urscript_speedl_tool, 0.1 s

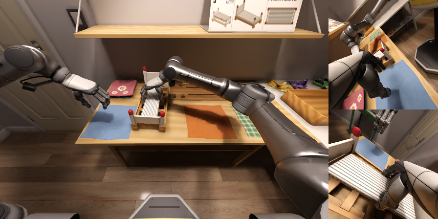R -66 422 504, -3 100 1, -100 -3 9, 81, tips 11 5 134, 28 102 136, 10 103 135, -12 117 128. L -310 345 366, 0 100 5, -100 1 -6, 59, tips 12 -13 134, 25 -88 135, 6 -89 135, -11 -90 131. Base. Head 0 45. Camera 1277, 0 71 70, 100 0 0

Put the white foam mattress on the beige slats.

speedl(in_tool([-0.001, -0.003, 0.016, 0.00, 0.00, 0.00]), a=5) # right
rq_move(91) # right
set_thumb([0.000, 0.000, 0.000]) # right
set_index([0.000, 0.000, 0.000]) # right
set_middle([0.000, 0.000, 0.000]) # right
set_ring([0.000, 0.011, 0.000]) # right
speedl(in_tool([0.000, 0.000, 0.000, 0.00, 0.00, 0.00]), a=5) # left
rq_move(110) # left
set_thumb([0.000, 0.000, 0.000]) # left
set_index([0.000, 0.000, 0.000]) # left
set_middle([0.000, 0.000, 0.000]) # left
set_ring([0.000, 0.000, 0.000]) # left
set_base([0.000, 0.000, 0.00])
set_head([0.00, 0.00])
